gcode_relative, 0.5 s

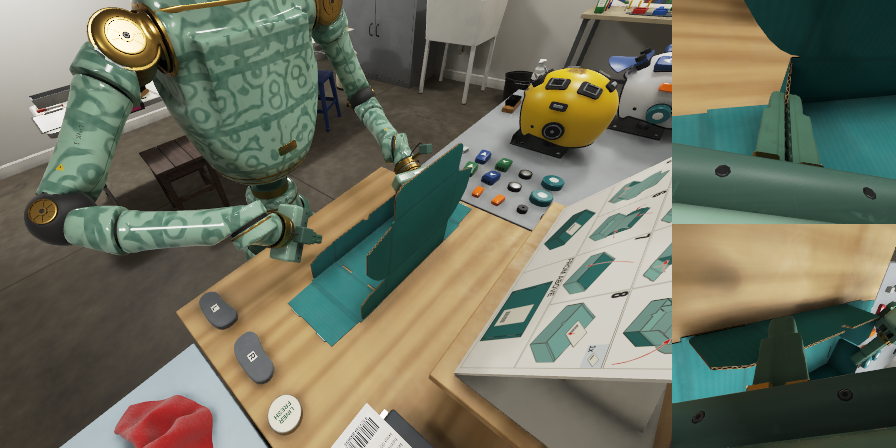R 372 -126 83, -3 68 -74, -35 68 64, 0. L 521 141 63, 85 -37 -39, -39 -92 1, 2. Base. Camera 769 -422 591, -53 49 -69, 72 69 -7

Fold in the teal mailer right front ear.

T1 G91 G1 X38.9 Y-30.0 Z-38.4 A5.5 B10.8 C-16.2 S0.0
T2 G91 G1 X0.0 Y0.0 Z0.0 A0.0 B0.0 C0.0 S0.3
